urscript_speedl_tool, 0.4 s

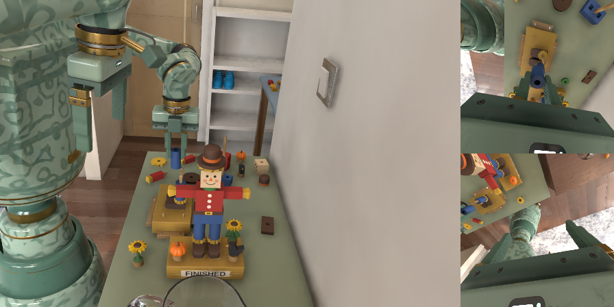R -183 241 500, -9 100 1, -12 0 -99, 110. L -105 437 784, 0 100 -1, 100 0 5, 26. Base. Camera 635, 4 48 88, 100 -8 0

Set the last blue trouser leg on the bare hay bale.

speedl(in_tool([0.000, 0.000, 0.000, 0.00, 0.00, 0.00]), a=5) # right
rq_move(0) # right
speedl(in_tool([0.013, 0.013, 0.002, 0.00, 0.01, 0.00]), a=5) # left
rq_move(209) # left
set_base([0.000, 0.000, 0.000])
